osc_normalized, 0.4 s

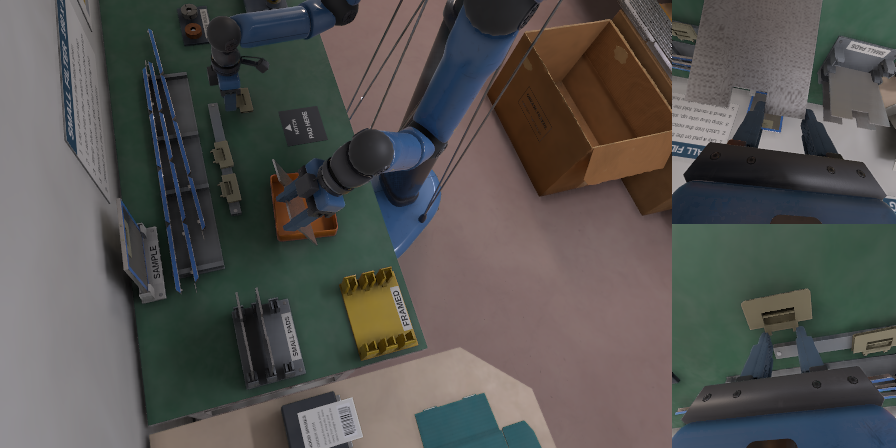R 466 -130 46, 4 0 -100, 8 100 0, 35. L 454 320 247, 60 -7 -80, 9 100 -3, 52. Base. Camera 600 696 1082, -24 -35 -90, -93 35 12

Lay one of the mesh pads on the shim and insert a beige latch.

[0.000, 0.000, 0.000, 0.000, 0.000, 0.000, 0.41, -0.197, -0.606, -0.126, 0.010, 0.219, -0.009, 0.00, 0.000, 0.000, 0.000]
